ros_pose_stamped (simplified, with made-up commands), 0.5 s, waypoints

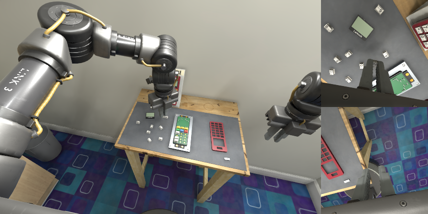R 447 -318 110, 0 0 -100, -13 -99 0, 18. L 535 70 53, 0 0 -100, 58 -81 0, 8. Base. Camera 129 13 541, 67 11 -73, 17 -99 0
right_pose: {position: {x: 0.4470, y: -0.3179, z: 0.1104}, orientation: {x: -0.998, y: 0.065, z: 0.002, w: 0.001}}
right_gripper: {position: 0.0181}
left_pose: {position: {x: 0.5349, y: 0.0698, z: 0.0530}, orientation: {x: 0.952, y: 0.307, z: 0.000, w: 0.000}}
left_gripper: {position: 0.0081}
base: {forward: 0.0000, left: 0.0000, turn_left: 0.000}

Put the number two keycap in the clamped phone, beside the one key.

right_pose: {position: {x: 0.4468, y: -0.3181, z: 0.1107}, orientation: {x: -0.998, y: 0.065, z: 0.002, w: 0.001}}
left_pose: {position: {x: 0.4771, y: -0.0056, z: 0.0519}, orientation: {x: 0.769, y: 0.639, z: -0.001, w: -0.002}}
left_gripper: {position: 0.0055}
base: {forward: 0.0002, left: 0.0000, turn_left: 0.000}
